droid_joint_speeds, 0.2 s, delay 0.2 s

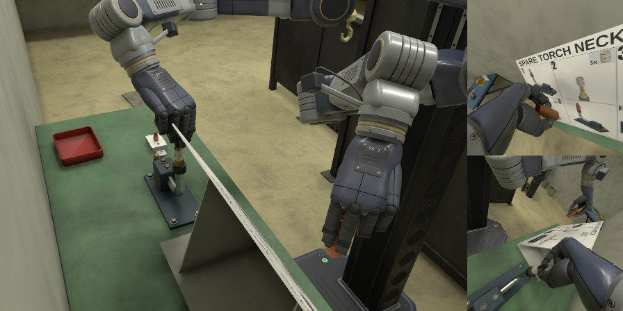R joints 25 88 -81 62 121 -90 -79, 511 -68 188, 0 0 -100, -45 89 0, 0, tips 17 37 124, 16 60 125, 6 46 63, -10 43 56, -22 42 51. L joints -55 64 63 128 -69 -92 -20, 402 268 206, 0 0 -100, -77 -64 0, 17, tips 16 -30 124, 24 -62 126, 6 -61 126, -10 -43 56, -22 -42 51. Torso joints 572. Base. Camera 720 545 607, -39 -72 -58, -89 45 4

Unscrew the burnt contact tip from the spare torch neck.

[-0.20, 0.02, -0.05, -0.26, -0.05, -0.29, -0.53, 1.00, 0.005, -0.040, 0.015, -0.006, 0.047, 0.015, 0.000, 0.000, 0.000, 0.000, 0.000, 0.000, 0.000, 0.000, 0.000, -0.02, -0.02, 0.02, 0.01, 0.02, 0.01, 0.01, 0.98, 0.000, 0.000, 0.000, 0.000, 0.000, 0.000, 0.000, 0.000, 0.000, 0.000, 0.000, 0.000, 0.000, 0.000, 0.000, 0.007, 0.000, 0.000, 0.00]
